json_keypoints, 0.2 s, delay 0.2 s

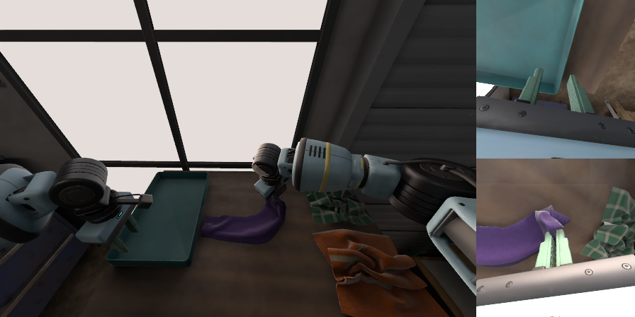R 564 -136 89, 19 -28 -94, 58 -74 34, 5. L 387 288 131, -1 1 -100, -100 3 1, 40. Base. Head 0 38. Camera 187 0 552, 79 0 -61, 0 -100 0
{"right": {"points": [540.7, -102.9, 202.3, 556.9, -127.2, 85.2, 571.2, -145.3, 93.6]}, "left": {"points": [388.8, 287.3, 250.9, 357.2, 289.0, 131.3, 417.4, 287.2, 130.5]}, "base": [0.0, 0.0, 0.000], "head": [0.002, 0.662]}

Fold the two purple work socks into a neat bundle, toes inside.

{"right": {"points": [500.9, 7.0, 197.9, 525.6, -54.9, 97.6, 531.7, -69.3, 110.0]}, "left": {"points": [389.0, 287.4, 251.0, 357.5, 289.1, 131.3, 417.7, 287.3, 130.6]}, "base": [0.0, -0.1, 0.000]}
